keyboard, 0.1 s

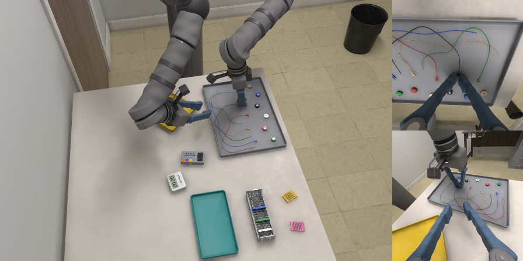R -13 968 822, 63 57 52, 63 0 -77, 30. L 131 1043 922, 15 99 1, -3 0 100, 6. Camera 1061, -3 80 61, 100 3 0

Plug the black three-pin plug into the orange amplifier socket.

L> r5 x1
